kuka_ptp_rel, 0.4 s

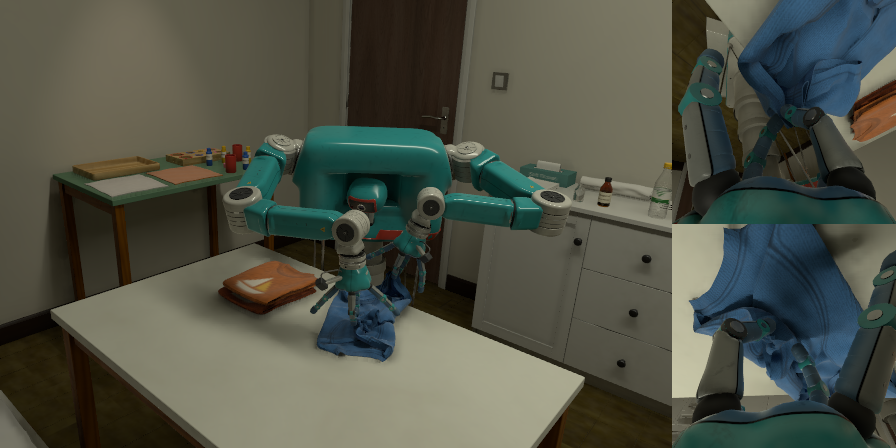R joints 75 26 -64 83 75 -89 -104, 496 -48 48, 3 8 -100, -99 13 -2, 29, tips 0 -21 123, 96 0 109, 0 21 124, -96 0 108. L joints 70 45 -68 129 -99 74 69, 308 61 73, -6 -33 -94, 89 -44 9, 0, tips 0 4 123, 76 0 121, 0 -8 121, -85 0 118. Torso joints 372. Base. Camera 1594 -90 655, -94 -1 -33, -2 100 3

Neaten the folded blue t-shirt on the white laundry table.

R: PTP_REL {A1 2.07, A2 0.29, A3 1.15, A4 0.83, A5 1.61, A6 -2.03, A7 -1.02}
R: GRIP(28.5)
